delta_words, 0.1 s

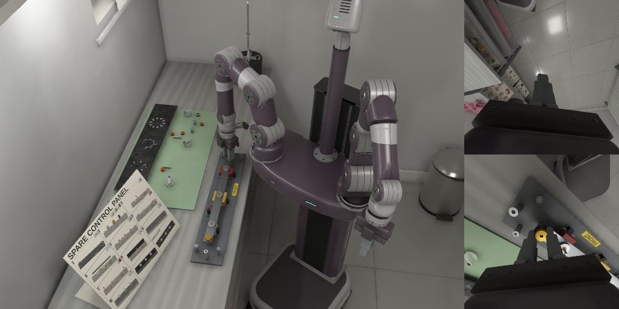R -61 1416 1470, 0 100 -1, 63 -1 -78, 22. L 352 1166 795, -14 98 -17, 78 0 -63, 0. Base. Camera 2309, -2 69 72, 100 3 0

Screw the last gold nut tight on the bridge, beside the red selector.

R left 1 down 1 away 1 cw 29 close 6 L left 1 away 1 B500500500
